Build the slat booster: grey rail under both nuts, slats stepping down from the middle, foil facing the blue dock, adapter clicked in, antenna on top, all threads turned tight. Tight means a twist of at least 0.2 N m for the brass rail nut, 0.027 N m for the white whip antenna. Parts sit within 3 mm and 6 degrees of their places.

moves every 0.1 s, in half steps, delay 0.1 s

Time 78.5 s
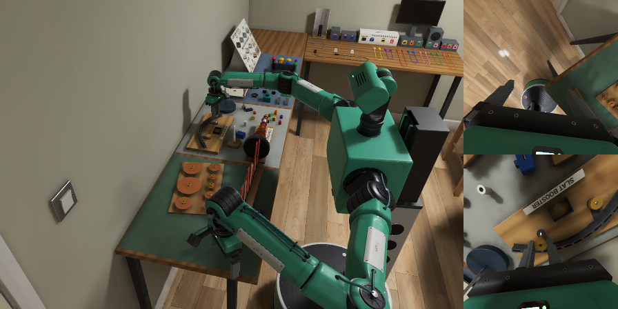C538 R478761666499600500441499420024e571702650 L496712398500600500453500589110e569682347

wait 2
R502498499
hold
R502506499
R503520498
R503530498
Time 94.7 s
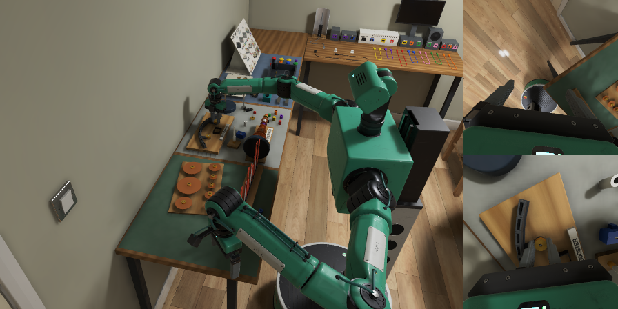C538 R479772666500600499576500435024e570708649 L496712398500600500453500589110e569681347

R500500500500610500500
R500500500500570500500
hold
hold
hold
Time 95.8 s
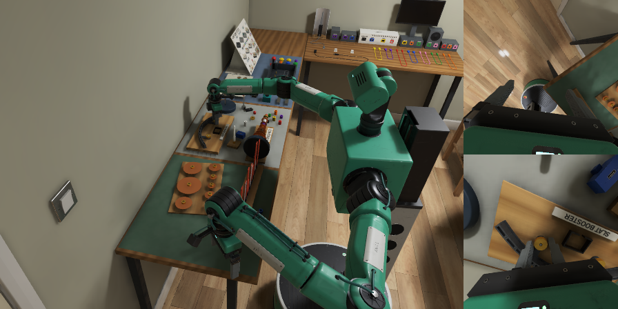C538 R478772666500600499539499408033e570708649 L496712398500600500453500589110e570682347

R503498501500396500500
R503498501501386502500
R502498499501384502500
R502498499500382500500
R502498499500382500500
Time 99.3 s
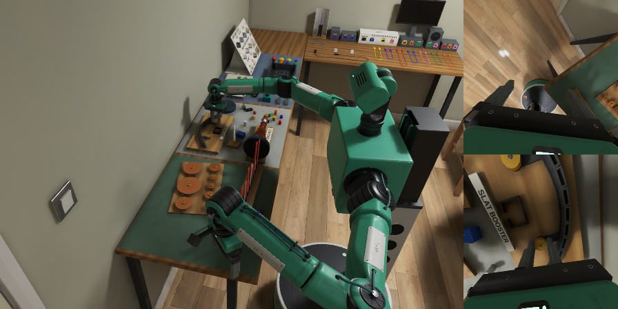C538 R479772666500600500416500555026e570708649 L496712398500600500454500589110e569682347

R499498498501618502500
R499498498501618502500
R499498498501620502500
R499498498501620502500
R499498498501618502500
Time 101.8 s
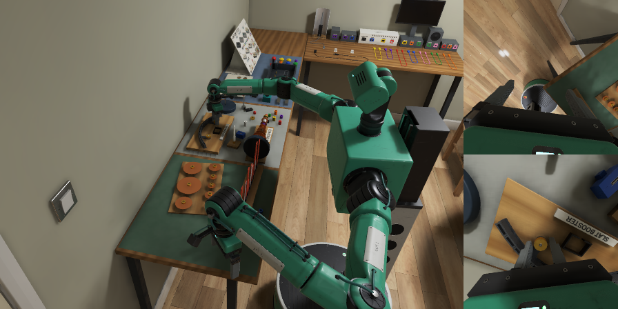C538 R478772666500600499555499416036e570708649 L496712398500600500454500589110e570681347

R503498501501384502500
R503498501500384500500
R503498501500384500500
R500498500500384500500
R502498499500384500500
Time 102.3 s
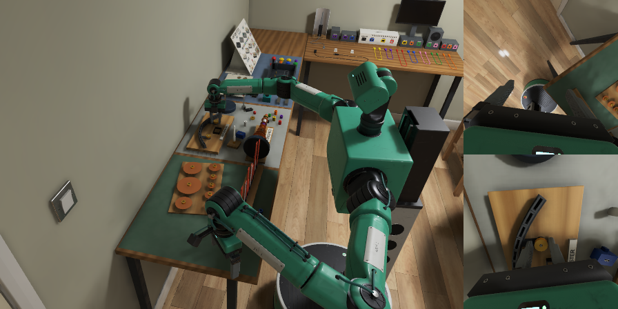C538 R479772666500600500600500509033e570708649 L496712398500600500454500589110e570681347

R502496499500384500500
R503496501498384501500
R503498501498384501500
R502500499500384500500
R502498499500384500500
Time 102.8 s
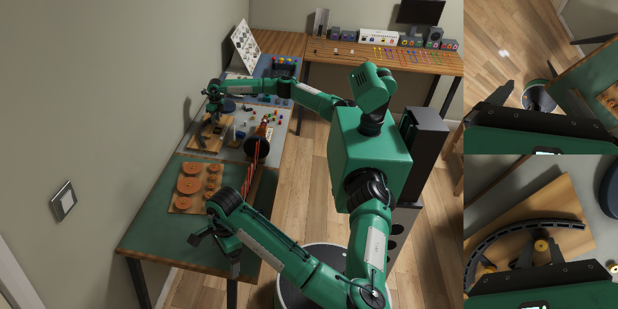C538 R479772666500600500538500592033e570708649 L496712398500600500454500589110e569681347

R502498499500382500500e493494497
R502498499500382500500
R502496499500384500500
R503498501498384501500
R503498501498384501500
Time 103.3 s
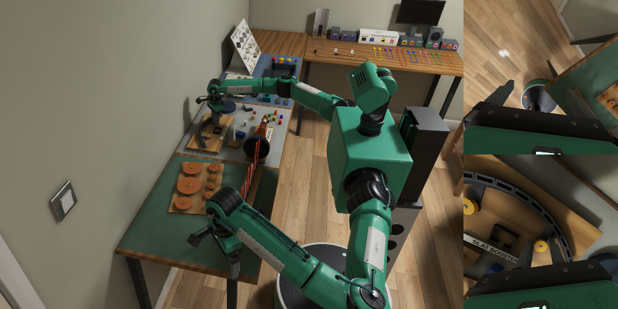C538 R478772666500600500435500576033e570707649 L496712398500600500454500589110e569681347

R502498499500384500500
R502498499500384500500
R502498499500384500500
R503498501500384500500
R502498499500382500500
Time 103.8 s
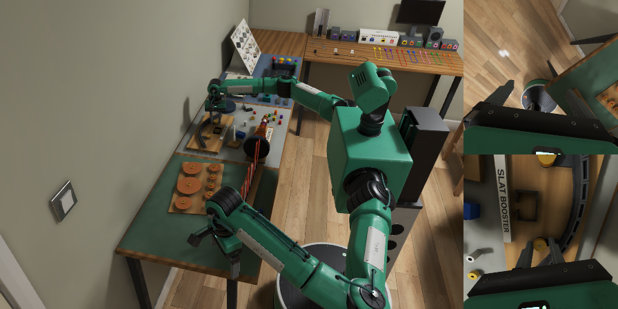C538 R478772666499600500402499478033e570707649 L496712398500600500454500589110e569681347

R502498499500390500467
R502498499500432500500
R503498501500476500500
hold
R501498497500508500500
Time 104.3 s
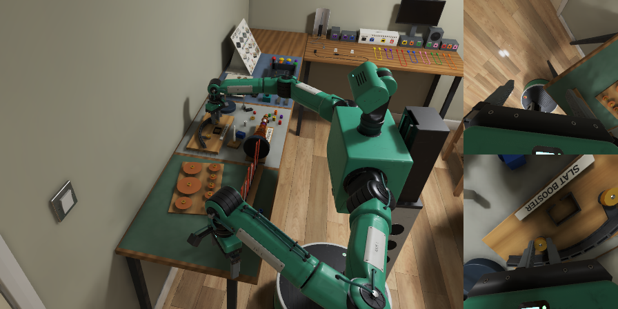C538 R479772666499600500435499424024e570707649 L496712398500600500454500589110e569681347

R501498497500546500500
R501498497500588500500e495496496
R501498497500608500500
R501498497500612500500
R501498497500612500500
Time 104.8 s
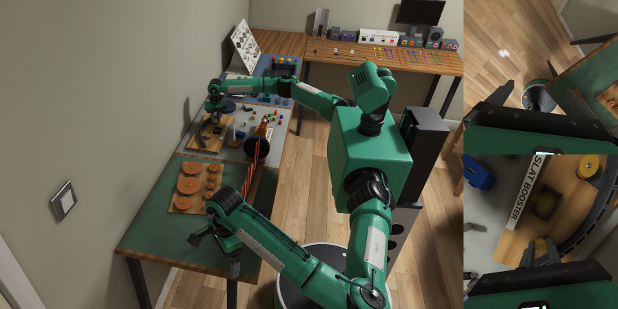C538 R479772666499600500401499489024e570707649 L496712398500600500454500589110e569681347

R501498497500612500500
R501498497500612500500
R499498498500612500500
R499498498500612500500
R498498497500614500500
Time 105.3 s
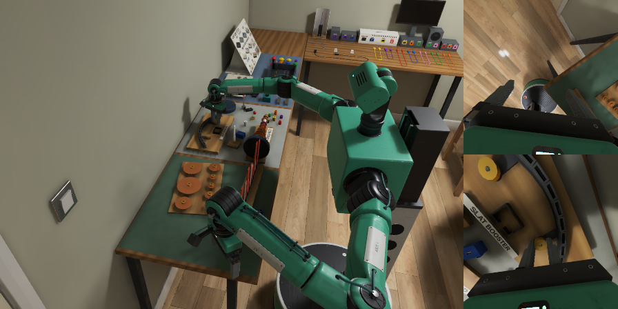C538 R479772666500600500431500573024e570708649 L496712398500600500454500589110e569681347

R498498497501614502500
R499498498501612502500e496496498
R499498498501612502500
R497498499501612502500
R497498499501612502500
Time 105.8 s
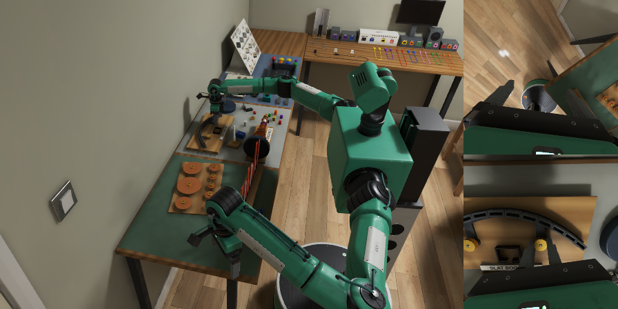C538 R479773666500600500528500596024e570707649 L496712398500600500454500589110e569682347

R497498499503612501500
R497498499502614499500
R498498501500614500500
R498498501501612502500
R498498501503612501500
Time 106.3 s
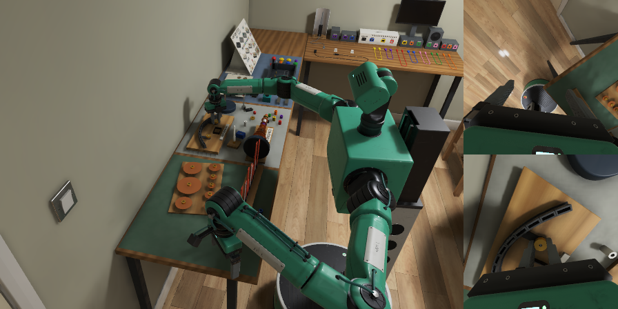C538 R479773666500600499597500524024e570708649 L496712398500600500453500589110e569681347

R500498500503612501500
R500498500501612502500e494494499
R500498500500614500500
R500498500500604500500
R500498500500564500500
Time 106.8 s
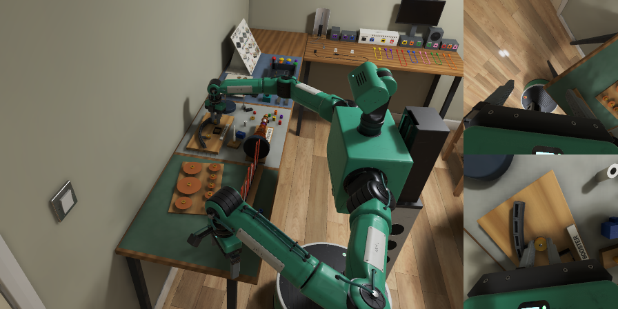C538 R479773666500600499571499429024e570708649 L496712398500600500453500589110e569682347

R500498500500526500500
hold
hold
R503498501501504502516
hold
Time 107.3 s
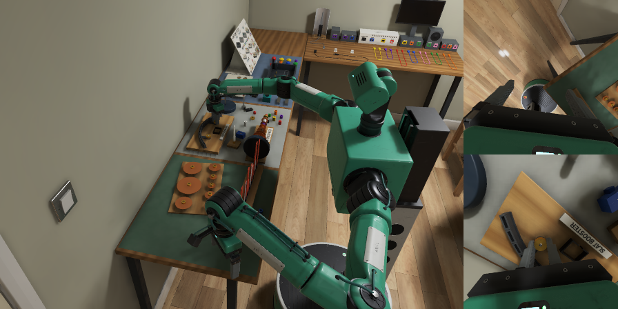C538 R478773666500600500556500417025e570708649 L496712398500600500454500589110e569682347

R503498501500502500500
R502498499
R502494499
R507476496500496500500
R513460491500486500500
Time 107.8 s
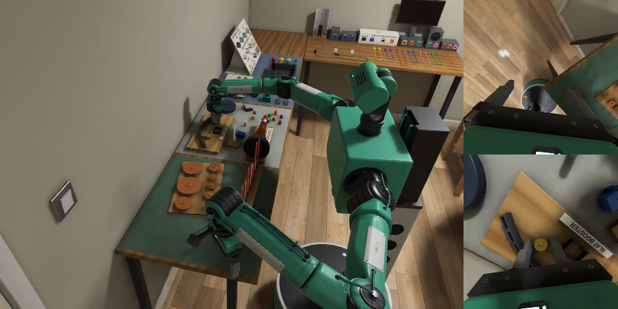C538 R479772666500600499556500417040e571707650 L495712398500600500454500589110e569682347

R530466480500454500500
R548484468500422500500
R558494461500406500500
R563498458500400500512
R562500456499398498500
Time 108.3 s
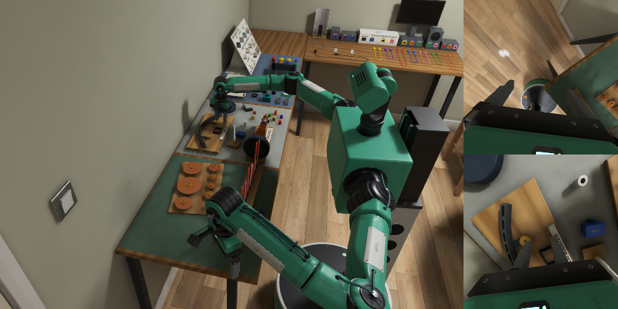C538 R489766658500600500593500463040e584705656 L496712398500600500453500589110e570682347

R562498456497400499500
R562500456497400499500
R565502457500400500500
R560502457500402500500
R554500462499410498500
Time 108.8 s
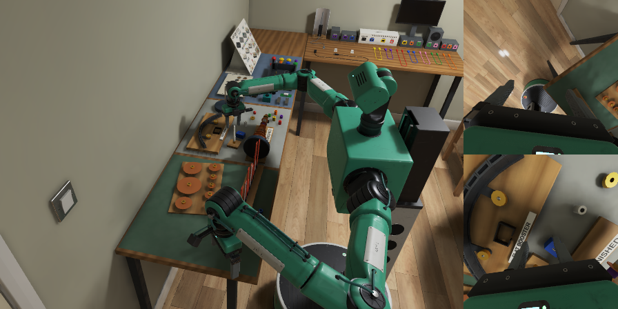C538 R507767645499600501579500561052e599703661 L496712398500600500454500589110e569682347

R541502471499428498500e526488507
R528502481500450500500
R515500490500474500500
R507498496
hold
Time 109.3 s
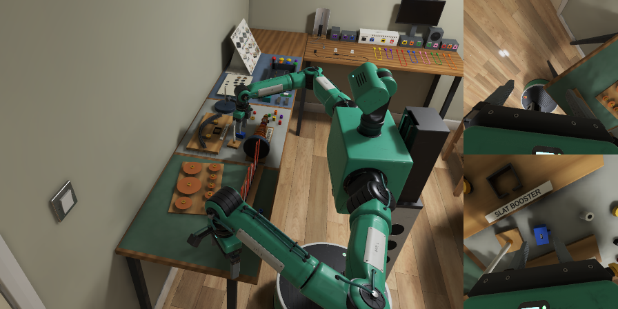C538 R514767641500600501548499588052e604702662 L496712398500600500453500589110e569682347

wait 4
R503500501
hold
R503498501
hold
hold
R499516506498500501500
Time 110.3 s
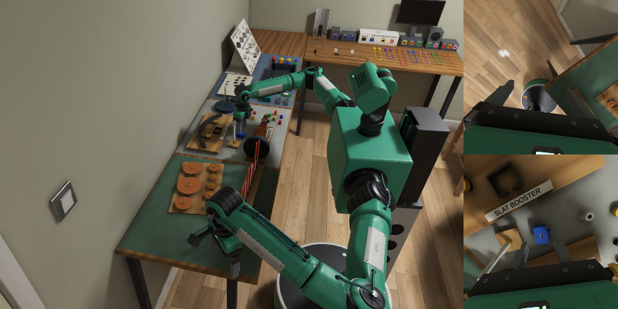C538 R514767641500600501549500587052e604702662 L496712398500600500454500589110e569682347

R494534509498502501500
R496540508
R499534503500500500460
R503520501500500500460
R503506498500500500460
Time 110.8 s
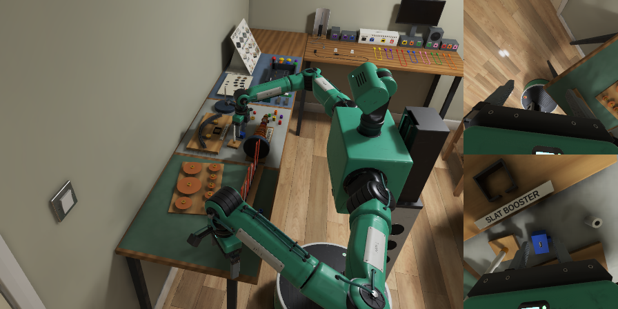C538 R513776642500600500549500587030e603704661 L495712398500600500453500589110e569682347

hold
R500496500
R496478501500506500500
R488456501500518500500
R464448504500548500500
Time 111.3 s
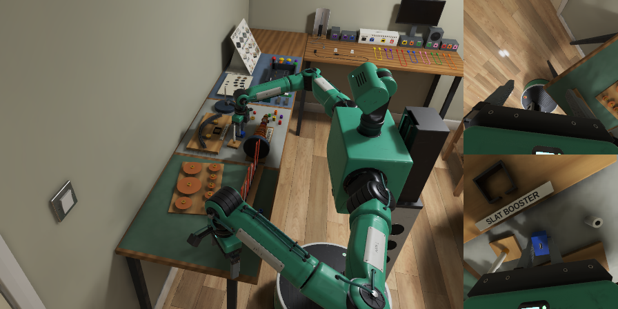C538 R511772643500600499555500584029e602703661 L495712398500600500454500589110e569682347

R439456509500580500500
R420470510500596500500
R416484510501598502500
R417492512503596501500
R421496512501592502500e421502468
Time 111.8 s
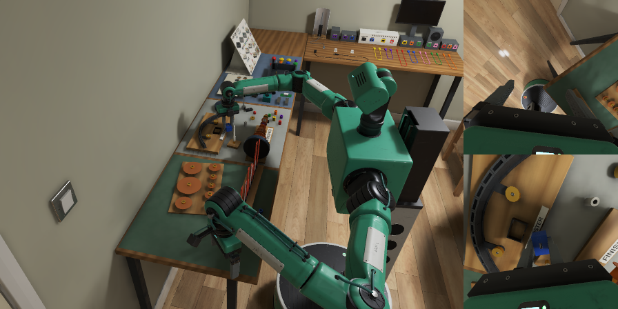C538 R491765646500600499599500515029e584705656 L495712398500600500454500589110e569682347

R440496507501572502500
R460496505501550502500
R481498503501526502500
hold
hold
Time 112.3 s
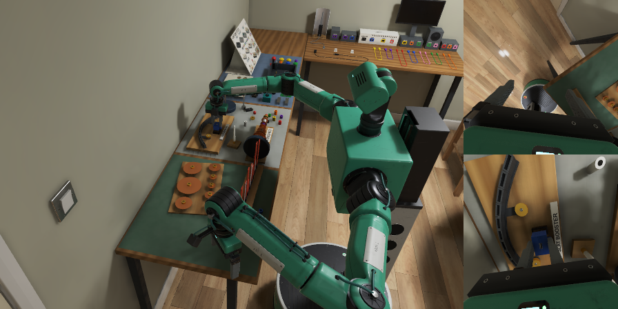C538 R481765647499600500597501475029e575705652 L496712398500600500454500589110e569682347

hold
R503508501
R504516499501498497500
R504516499
R503512501
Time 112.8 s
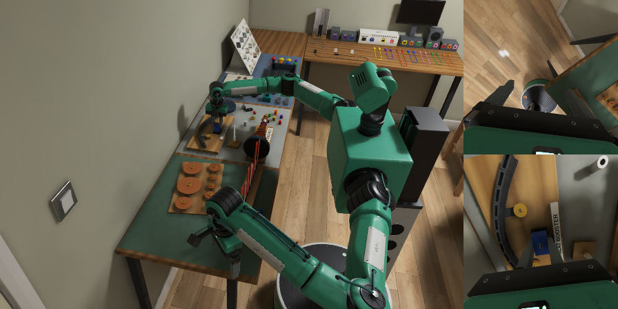C538 R481768647500600500597500476029e574706652 L496712398500600500453500589110e570682347

R503514501
R502516499
R502510499
hold
hold
R503500501500500500517
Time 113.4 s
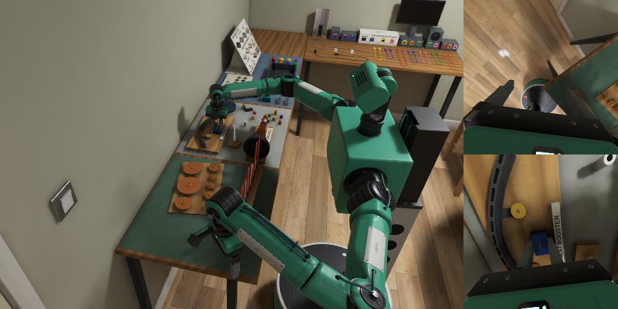C538 R481770647500600500597500476029e574707651 L496712398500600500454500589110e569682347

hold
hold
hold
R503484498
R504460495500496500500
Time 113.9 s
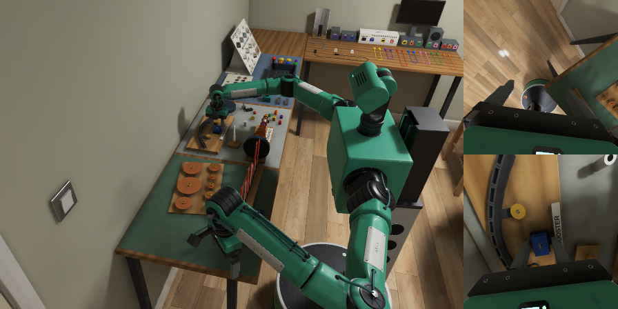C538 R481771647500600500597500476046e575707652 L496712398500600500454500589110e569682347

R518434481500474500500
R539416457500440500500
R554406440500414500500
R560404431500402500500
R563404429499400498500
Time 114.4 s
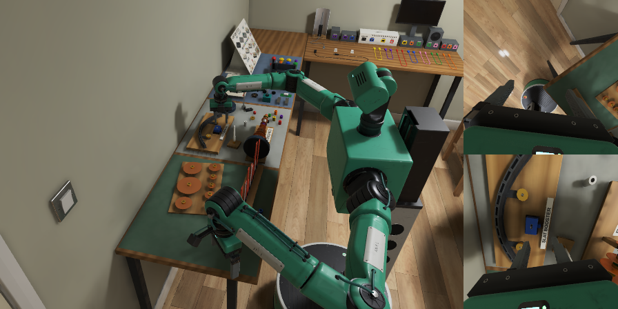C538 R491748635499600501594500533046e582700656 L496712398500600500453500589110e569682347

R562408427499400498500
R561418426499400498500e516474506 Le497496502
R561428421499400498500e509476503
R561442411499400498500e500484500
R564454397499398498500e491490497
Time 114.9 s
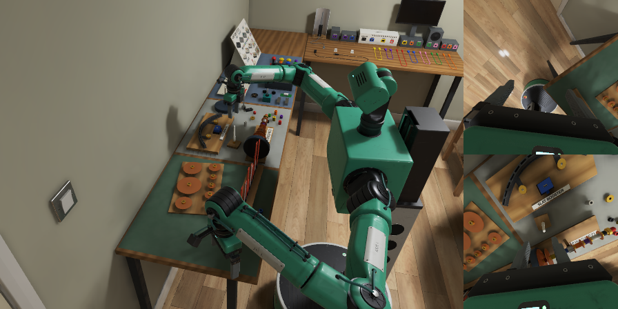C538 R506729617499600501538500592046e587694658 L496712398500600500453500589110e570681347

R564470387499398498500e481492493
R561486382499400498500e468496488
R553496378498402497500e451496480
R544498375498402497500
R536498373499404498500
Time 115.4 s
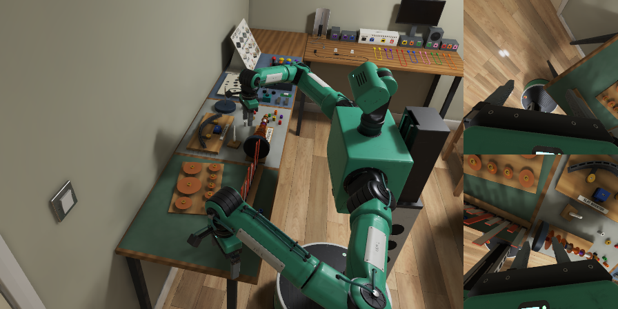C538 R522723582500600500441500581046e577692653 L496712398500600500453500589110e569681347

R526500377499404498500
R520500393499416498500e420486448
R513500422497438499500e446470459
R508498454497464499500
R504498481498486501500
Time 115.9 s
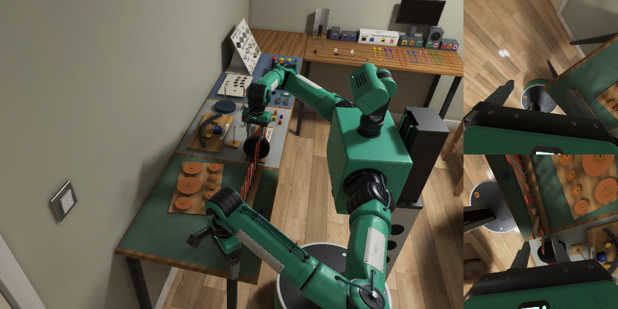C538 R526723559500600500404500529046e560688642 L495712398500600500454500589110e569681347

hold
hold
hold
hold
R502518499
R501536497499498498500
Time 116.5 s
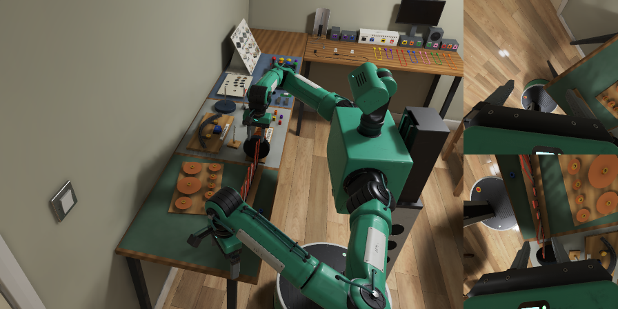C538 R526724557499600500404499527046e559689642 L496712398500600500454500589110e570681347

R501542497
R501536502500500500460
R504520502501500502460
R503506501501500502469
hold
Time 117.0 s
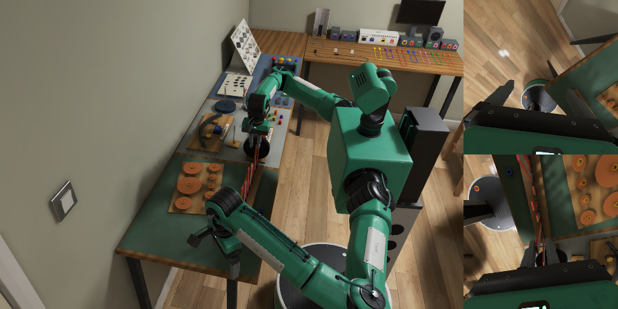C538 R525733557500600500403500526003e559693642 L496712398500600500454500589110e570681347

R501496502
R501478502
R501462504498504501500
R491458518498518501500
R476466540500536500500
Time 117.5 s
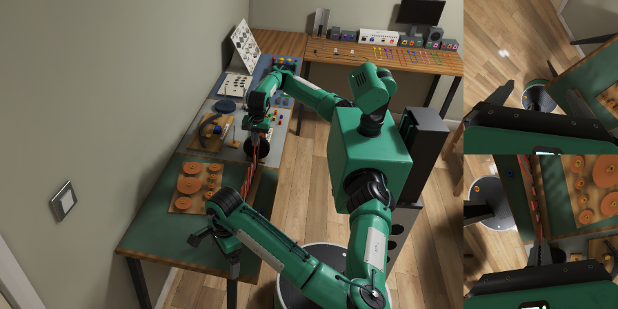C538 R524726558500600500405500531003e560690643 L496712398500600500454500589110e569681347

R454472569500562500500e530488521
R438476591500586500500e539488527
R430480604500594500500e538492525
R428484608501596502500
R430488604501596502500
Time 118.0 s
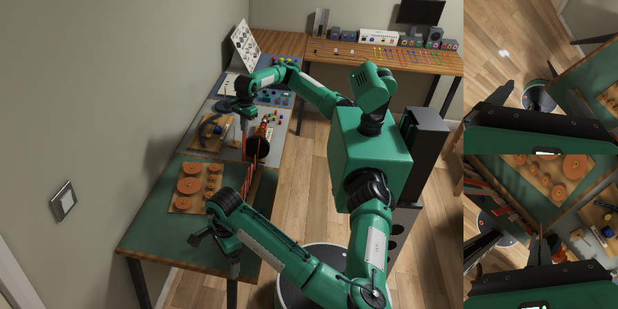C538 R508720582500600499453501588003e569688649 L496712398500600500454500589110e570681347

R432492600501596502500
R431494601503598501500
R431496601503600501500
R431498601501600502500e491492494
R431498601501598502500
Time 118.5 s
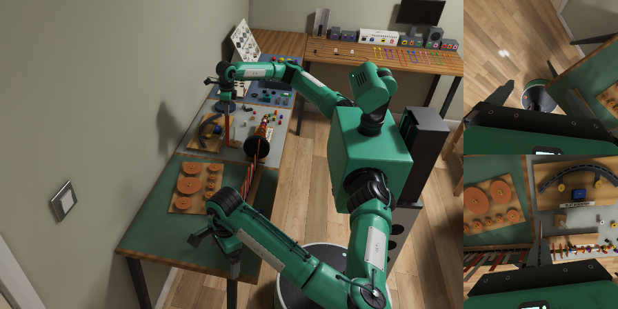C538 R489719610500600499542501591003e570687649 L495712398500600500454500589110e570681347

R431498601503596501500
R429498600503596501500
R426498602504596502500
R427498604504596502500
R431500599501594502500
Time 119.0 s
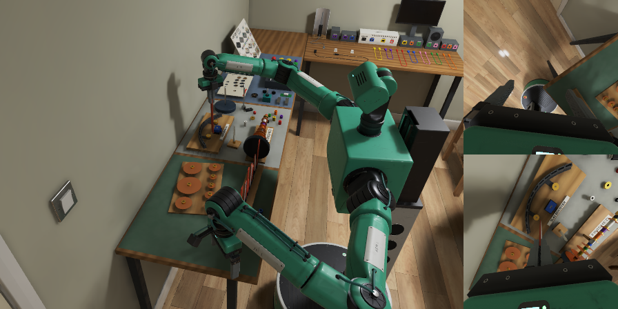C538 R471719635500600499595500532003e560686643 L496712398500600500454500589110e570681347

R437502590501588502500
R456512563503562501500
R474522534504532502500
R492516513
R499504503
